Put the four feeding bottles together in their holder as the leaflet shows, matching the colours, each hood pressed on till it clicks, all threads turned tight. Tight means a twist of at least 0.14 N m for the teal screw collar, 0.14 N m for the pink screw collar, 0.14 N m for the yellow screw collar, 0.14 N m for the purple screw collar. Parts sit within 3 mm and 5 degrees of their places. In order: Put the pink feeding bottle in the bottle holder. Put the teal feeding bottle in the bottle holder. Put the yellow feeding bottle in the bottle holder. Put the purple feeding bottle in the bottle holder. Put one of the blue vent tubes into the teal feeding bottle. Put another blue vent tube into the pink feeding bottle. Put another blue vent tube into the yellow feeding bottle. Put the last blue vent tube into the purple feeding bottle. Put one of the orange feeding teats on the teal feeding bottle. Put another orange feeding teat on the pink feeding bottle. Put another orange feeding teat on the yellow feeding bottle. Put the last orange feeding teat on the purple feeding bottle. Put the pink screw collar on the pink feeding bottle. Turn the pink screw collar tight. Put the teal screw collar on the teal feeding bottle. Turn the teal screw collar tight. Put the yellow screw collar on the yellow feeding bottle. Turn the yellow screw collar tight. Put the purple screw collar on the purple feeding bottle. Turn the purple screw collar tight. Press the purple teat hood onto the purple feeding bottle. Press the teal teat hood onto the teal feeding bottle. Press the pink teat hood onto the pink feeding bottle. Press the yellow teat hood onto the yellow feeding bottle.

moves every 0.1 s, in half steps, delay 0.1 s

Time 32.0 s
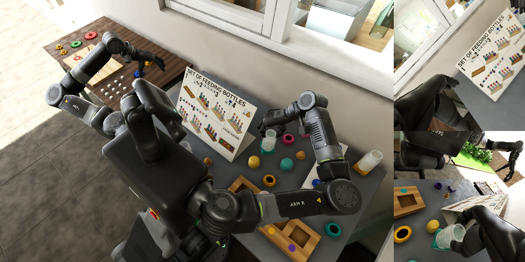C554 R552694379501600501402501519033t515520624i524568626m506569625r490541557l478541552e580665304 L429669461500600500411500453096t515512623i521394624m504394625r487393622l472396602e347653413

R421502374496426503500e503502465
R421502374496436503500e502502462
R421510377497446501500e502504460
R427522387499458502500e500506459
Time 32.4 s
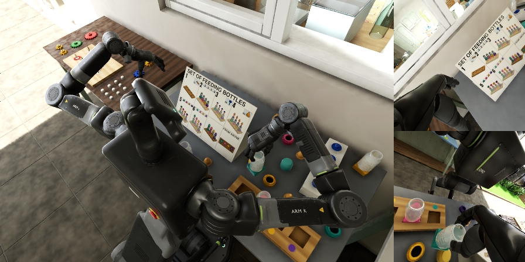C554 R536694355501600501405501470033t515520624i524568626m506569625r490542556l478542551e580666296 L429669461500600500411500453096t515512623i521394624m504394625r487393622l472396602e347653413

R445538413499470502500
R471550452498482504500
R491544484
R499526497497498501500
